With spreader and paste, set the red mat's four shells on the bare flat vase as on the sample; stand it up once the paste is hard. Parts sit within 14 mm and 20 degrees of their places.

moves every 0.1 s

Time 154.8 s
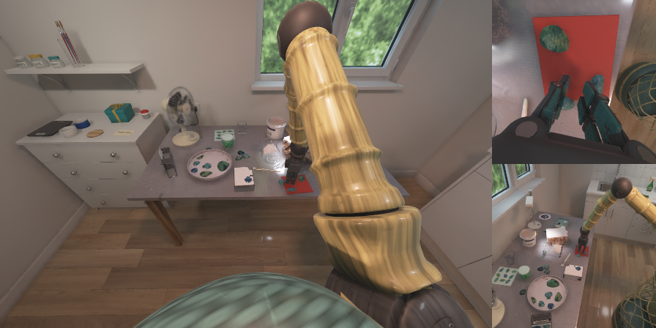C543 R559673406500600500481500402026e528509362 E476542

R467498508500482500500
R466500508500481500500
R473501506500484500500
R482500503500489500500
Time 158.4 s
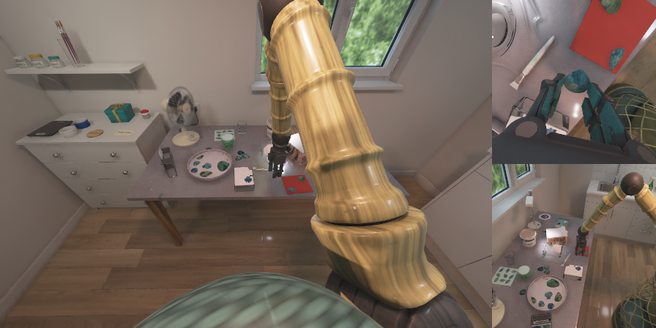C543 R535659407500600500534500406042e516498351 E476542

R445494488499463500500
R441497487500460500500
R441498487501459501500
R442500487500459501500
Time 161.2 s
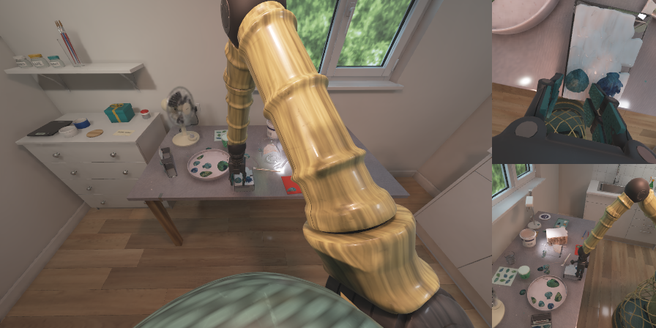C543 R487665397500600500600500494048e500499347 E476542

R500489500
R500486503
R500488508
R501493512
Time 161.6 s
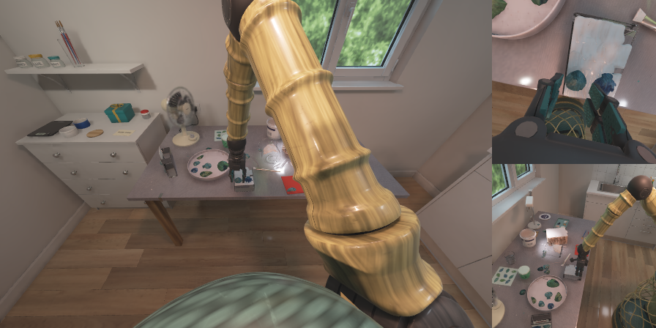C543 R487660399500600500600500494048e500497345 E476542

R501497514
R501499511
hold
hold
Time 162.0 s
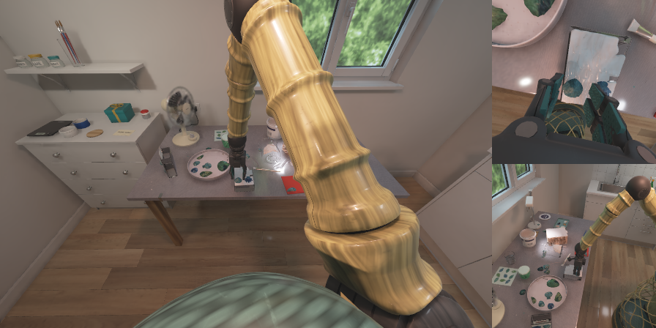C543 R487660403500600500600500494048e501498346 E476542

hold
R500500500500500500460
R500500500500500500460
R500500500500500500460
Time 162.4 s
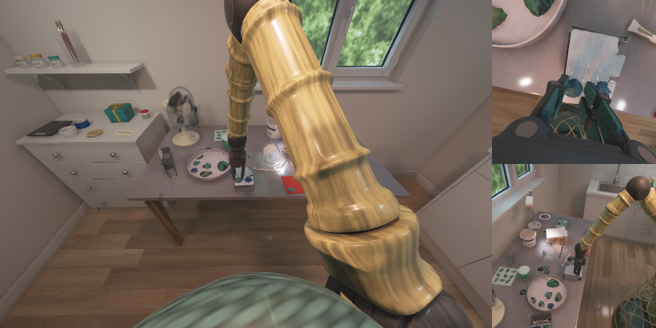C543 R487660403500600500600500494018e501498346 E476542

R499500499500500500470
hold
hold
hold
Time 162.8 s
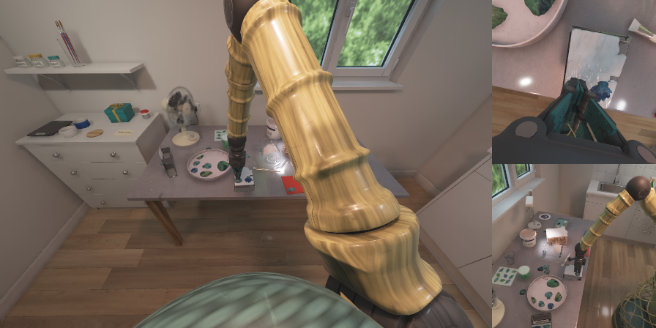C543 R487660403500600500600500494000e501498346 E476542

hold
hold
hold
R500501500
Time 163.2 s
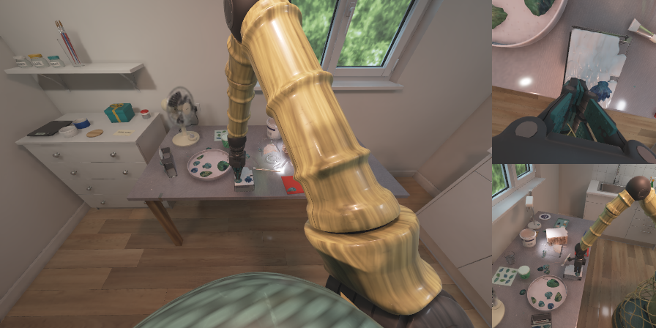C543 R487660403500600500600500494000e501498346 E476542

R500504500
R500506500
R500507500
R500506500
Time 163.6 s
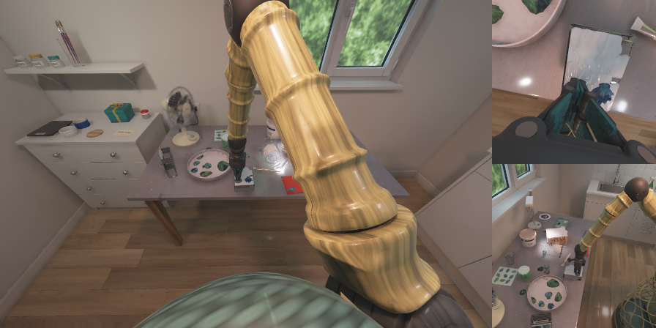C543 R487663403500600500600500494000e501499347 E476542

R500506500
R500505500
hold
hold
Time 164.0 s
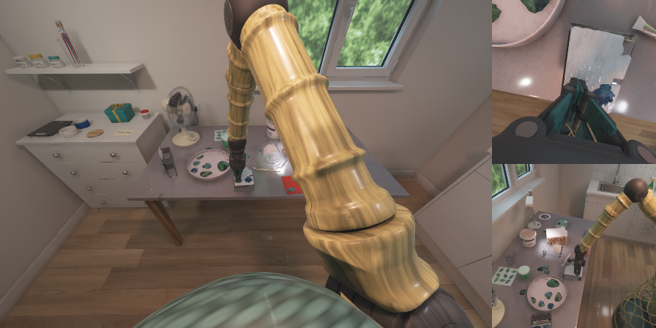C543 R487664403500600500600500494000e501500348 E476542

hold
hold
hold
R500503499
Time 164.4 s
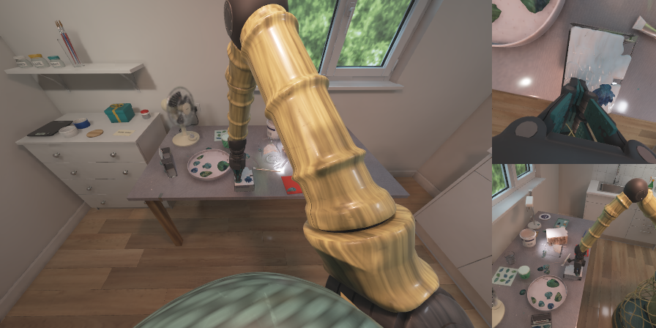C543 R487664403500600500600500494000e501500348 E476542

R500504499
hold
R500503499
R500494499
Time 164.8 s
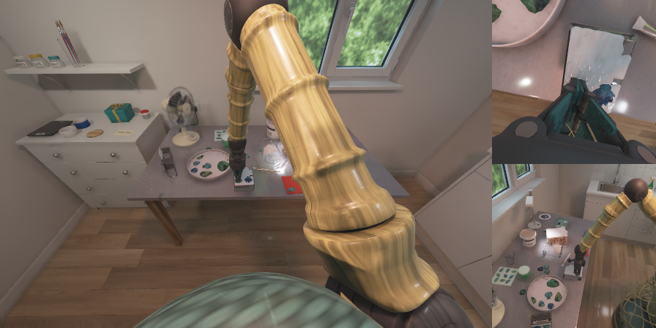C543 R487664403500600500600500494000e501500348 E476542

R502486499500498500500
R513483497500490500500
R527487494500480500500
R542494492500469500500
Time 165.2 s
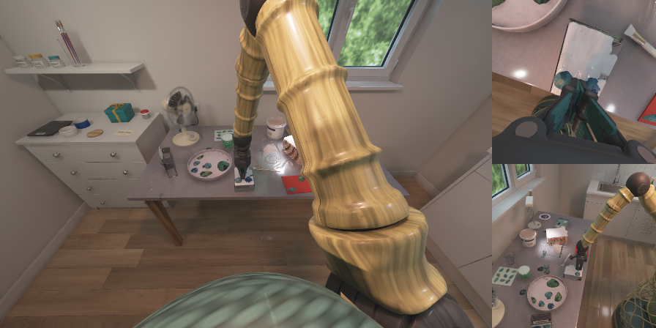C543 R493658402500600500600500509000e508495347 E476542

R551499491500461500500
R556500488500456500500
R559501487500454500500
R559506487501451500500
